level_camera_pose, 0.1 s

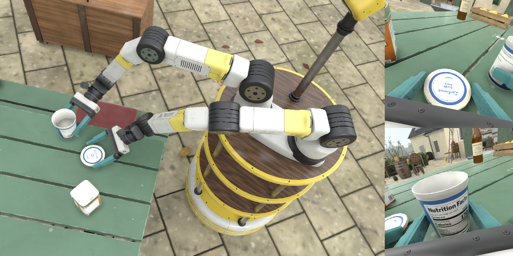R -333 1203 684, -52 27 -81, -84 0 54, 79. L -212 1222 577, -81 48 -33, -37 0 93, 97. Camera 1244, 13 85 51, 99 -16 0
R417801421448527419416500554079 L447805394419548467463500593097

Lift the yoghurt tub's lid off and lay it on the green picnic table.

R417801421448526419416500554073 L447807394419548467463500593091
